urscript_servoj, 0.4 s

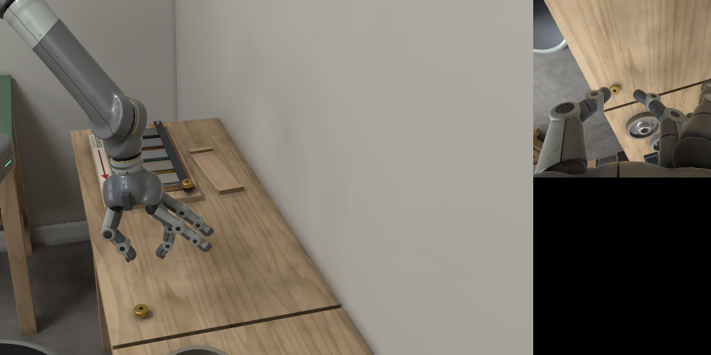R joints 22 21 2 112 -12 45 -37, 561 -181 123, 15 -4 -99, 98 10 14, 38, tips 0 -31 176, 30 125 157, 0 30 179, -30 125 157. Torso joints 750. Base. Camera 871 -1307 911, -6 88 -47, 100 9 4
servoj([0.3803, 0.3645, 0.0325, 1.9510, -0.2067, 0.7834, -0.6497])
rq_move(191)
set_thumb([0.000, -0.031, 0.176])
set_index([0.030, 0.125, 0.157])
set_middle([0.000, 0.030, 0.179])
set_ring([-0.030, 0.125, 0.157])
set_torso([0.750])
set_base([0.000, 0.000, 0.0000])

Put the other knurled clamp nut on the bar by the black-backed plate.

servoj([0.4884, 0.5553, 0.0706, 1.7702, -0.3019, 0.9495, -1.0423])
rq_move(190)
set_thumb([0.000, -0.032, 0.176])
set_index([0.030, 0.124, 0.157])
set_middle([0.000, 0.030, 0.178])
